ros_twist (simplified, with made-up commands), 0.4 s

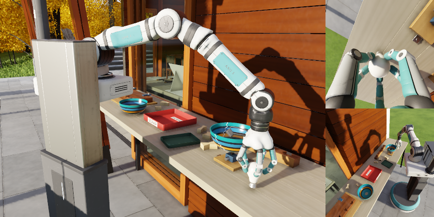R 192 -656 86, 0 0 -100, 72 -70 0, 49, tips 0 -32 146, 30 -10 146, 19 26 146, -19 27 147, -32 -11 147. Base. Camera -669 -878 547, 78 57 -28, 59 -81 1

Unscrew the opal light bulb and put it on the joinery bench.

twist: {linear: {x: 0.001, y: 0.002, z: -0.022}, angular: {x: 0.00, y: 0.00, z: 0.00}}
gripper: {position: 0.034}
thumb: {thumb_x: 0.000, thumb_y: 0.000, thumb_z: 0.000}
index: {index_x: 0.000, index_y: 0.000, index_z: 0.000}
middle: {middle_x: 0.000, middle_y: 0.000, middle_z: 0.000}
ring: {ring_x: 0.000, ring_y: 0.000, ring_z: 0.000}
little: {little_x: 0.000, little_y: 0.000, little_z: 0.000}
cmd_vel: {linear: {x: 0.000, y: 0.000}, angular: {z: 0.000}}
